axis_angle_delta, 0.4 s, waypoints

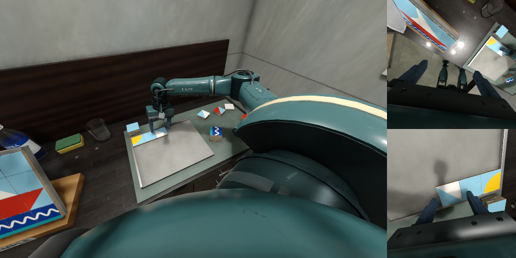R 512 -250 52, 6 17 -98, 29 94 18, 70. L 462 122 375, 0 0 -100, 1 -100 0, 110. Base. Head -45 46. Camera 86 -57 500, 49 -49 -72, -70 -71 0

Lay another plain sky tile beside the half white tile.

right position: 2.0 1.5 2.6; rotation: -0.24 0.20 -0.95 17.3; gripper: 7.2
left position: 0.0 0.0 0.0
base: 0.0 0.0 0.0
